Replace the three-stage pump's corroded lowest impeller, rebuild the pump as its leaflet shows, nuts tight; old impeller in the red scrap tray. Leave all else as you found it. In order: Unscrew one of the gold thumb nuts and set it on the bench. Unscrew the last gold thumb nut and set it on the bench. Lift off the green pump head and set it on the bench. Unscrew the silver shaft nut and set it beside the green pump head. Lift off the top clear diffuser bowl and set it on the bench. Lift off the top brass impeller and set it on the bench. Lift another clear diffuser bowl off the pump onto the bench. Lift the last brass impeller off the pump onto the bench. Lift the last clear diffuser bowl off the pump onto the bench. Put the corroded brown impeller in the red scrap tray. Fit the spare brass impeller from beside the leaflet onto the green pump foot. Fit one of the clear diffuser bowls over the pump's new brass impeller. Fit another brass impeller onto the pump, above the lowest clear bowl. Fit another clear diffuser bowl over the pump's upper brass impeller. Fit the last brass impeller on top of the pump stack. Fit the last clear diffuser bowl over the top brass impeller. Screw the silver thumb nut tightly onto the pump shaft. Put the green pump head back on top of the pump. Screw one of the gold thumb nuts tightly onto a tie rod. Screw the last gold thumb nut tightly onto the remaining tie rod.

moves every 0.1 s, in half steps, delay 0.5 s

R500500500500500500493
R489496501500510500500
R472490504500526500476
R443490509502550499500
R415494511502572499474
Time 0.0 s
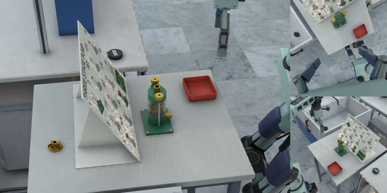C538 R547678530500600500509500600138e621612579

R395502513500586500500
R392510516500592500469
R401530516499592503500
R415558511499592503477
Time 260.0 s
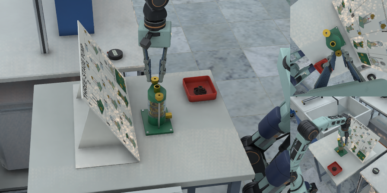C538 R503726557500600500405500530024e582627583

R496502497503608501500
R496502497503610501500
R497502499503608501500
R497502499503608501500
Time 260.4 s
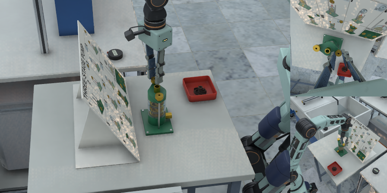C538 R503726557501600500458501591024e583626578

R497502499503610501500
R497502499503610501500
R498502501503608501500
R498502501502608499500
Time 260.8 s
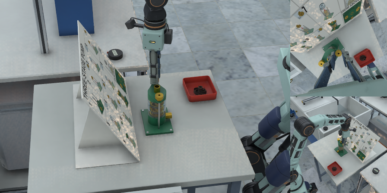C538 R503726557501600500539500592024e584626574

R498502501500608500500
R498502501502608499500
R498502501502600499500
R498502501502586499510
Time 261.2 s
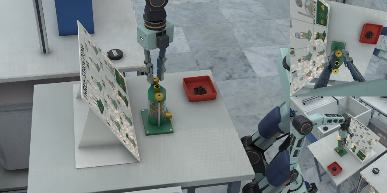C538 R503726556500600500594500534024e585626569

R500502500500552500505
R500502500
hold
R500500500500492500500
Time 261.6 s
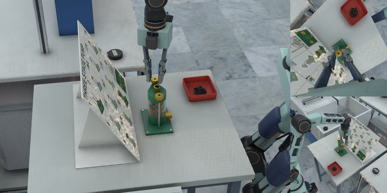C538 R503726556500600500589500455024e586627565

R500500500500460500500
R500500500500426500500
R500500500500404500500
R500500500500394500500
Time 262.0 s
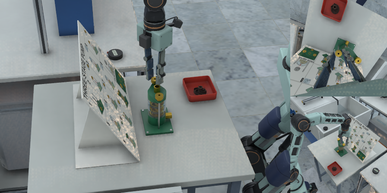C538 R503726557500600500571500429030e586628563

R500500500498392501500
R500500500498390501500
R500498500500390500500
R500498500500392500500
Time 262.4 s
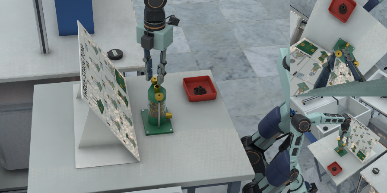C538 R503726556500600500592500462030e585627566

R500500500499392498500
R501500502499392498500
R500500500500390500500
R500500500500392500500
